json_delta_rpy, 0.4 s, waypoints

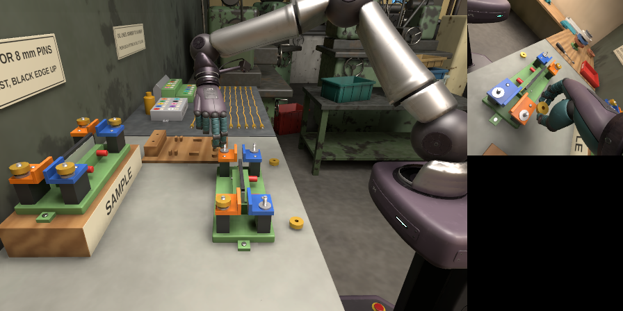R 526 -148 118, 1 0 -100, -17 99 0, 22, tips 15 27 124, 25 63 126, 7 65 125, -10 41 57, -22 41 52. Base. Camera 502 531 408, -3 -90 -44, -100 2 1

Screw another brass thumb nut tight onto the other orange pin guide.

{"arm": {"position": {"x": -17.8, "y": -25.9, "z": 1.9}, "rotation": {"roll": 0.0, "pitch": 0.7, "yaw": 8.0}, "grip": 0.08, "thumb": {"thumb_x": 1.9, "thumb_y": 14.5, "thumb_z": -3.9}, "index": {"index_x": -1.5, "index_y": -7.9, "index_z": -2.1}, "middle": {"middle_x": -0.2, "middle_y": -6.1, "middle_z": -2.1}, "ring": {"ring_x": -0.9, "ring_y": 1.5, "ring_z": -1.4}, "little": {"little_x": 0.4, "little_y": 0.0, "little_z": 0.4}}, "base": {"forward": -0.1, "left": 0.0, "turn_left": 0.0}}
